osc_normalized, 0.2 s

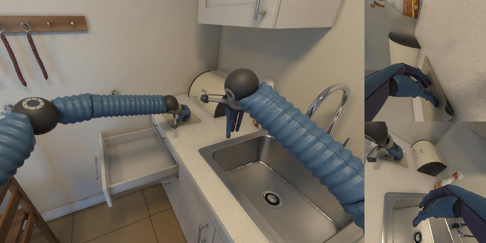R 814 -137 1089, 0 0 -100, 100 0 0, 29, tips 15 20 144, 23 63 142, 6 64 142, -10 65 137. L 1074 169 928, 41 41 -81, -76 64 -6, 37, tips 15 -16 144, 23 -68 143, 6 -68 142, -10 -68 137. Camera 241 -167 1457, 80 31 -51, 36 -93 0

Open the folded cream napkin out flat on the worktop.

[0.000, -0.001, 0.000, 0.000, 0.000, 0.000, 0.50, 0.000, 0.000, 0.000, 0.000, 0.000, 0.000, 0.000, 0.000, 0.000, 0.000, 0.000, 0.000, -0.172, -0.139, 0.002, 0.000, -0.002, 0.020, 0.35, 0.000, 0.000, 0.000, 0.000, 0.000, 0.000, 0.000, 0.000, 0.000, 0.000, 0.000, 0.000]
